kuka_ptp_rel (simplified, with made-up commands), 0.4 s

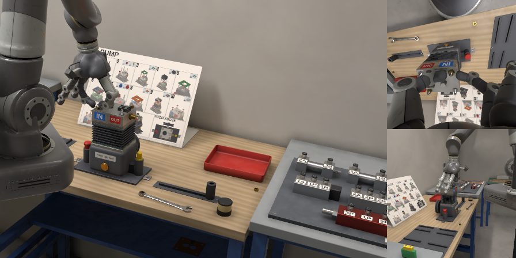R joints -22 3 29 132 -27 48 -71, 338 271 997, 17 -3 -99, -48 87 -10, 18, tips 0 -22 158, 30 122 160, 0 20 161, -30 120 161. Torso joints 748. Base. Camera -183 -1186 1596, 47 79 -39, 88 -47 9

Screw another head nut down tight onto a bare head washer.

PTP_REL {A1 3.38, A2 2.77, A3 -0.33, A4 -3.23, A5 6.11, A6 4.61, A7 -34.36}
GRIP(18.5)
SET_index({index_x 0.0, index_y 1.3, index_z -1.4})
